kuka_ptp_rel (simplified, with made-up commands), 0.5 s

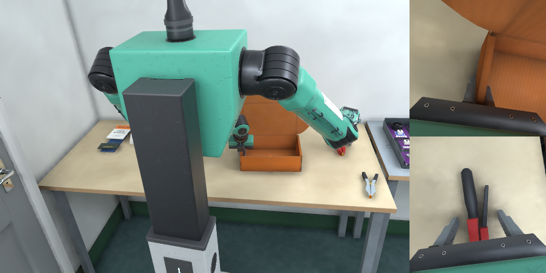R joints 35 29 -22 43 45 -52 -21, 721 -484 18, 40 6 -91, 16 -99 0, 80. L joints 32 5 -68 75 14 -79 72, 543 -42 23, 31 5 -95, 15 -99 -1, 9. Torso joints 825. Base. Camera -790 -344 925, 82 29 -50, 29 -95 -9

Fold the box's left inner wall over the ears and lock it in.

R: PTP_REL {A1 -0.08, A2 0.05, A3 0.02, A4 0.15, A5 0.04, A6 -0.14, A7 0.04}
R: GRIP(40.2)
L: PTP_REL {A1 0.02, A2 -0.10, A3 -0.07, A4 -0.24, A5 -0.10, A6 0.08, A7 -0.03}
L: GRIP(30.0)
